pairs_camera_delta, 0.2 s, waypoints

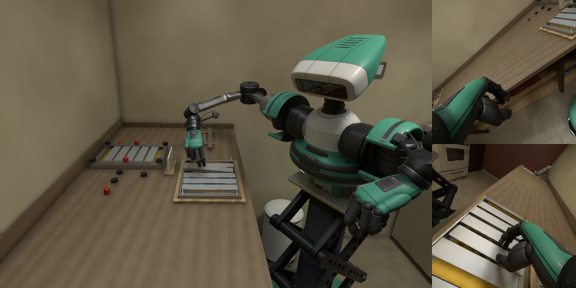R -59 76 1162, 15 92 37, 2 37 -93, 20, tips 15 29 124, 24 65 126, 7 65 125, -10 40 66, -21 39 60. L 312 179 582, -2 92 38, 100 0 5, 16, tips 15 -31 125, 23 -61 126, 7 -62 126, -10 -40 66, -21 -39 59. Base. Camera 573, 3 -93 -38

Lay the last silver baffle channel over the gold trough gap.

R: position x=-10 y=-1 z=+1 rotation rx=-0.2 ry=-0.9 rz=+3.5 grip=+27 thumb thumb_x=+0 thumb_y=-14 thumb_z=+0 index index_x=+0 index_y=+13 index_z=+0 middle middle_x=+0 middle_y=+13 middle_z=+0 ring ring_x=+0 ring_y=+0 ring_z=+0 little little_x=+0 little_y=+0 little_z=+0 | L: position x=+0 y=+0 z=+0 grip=+1 thumb thumb_x=+0 thumb_y=+0 thumb_z=+0 middle middle_x=+0 middle_y=+0 middle_z=+0 ring ring_x=+0 ring_y=+0 ring_z=+0 little little_x=+0 little_y=+0 little_z=-1 | base forward=+0 left=+0 turn_left=+0.0
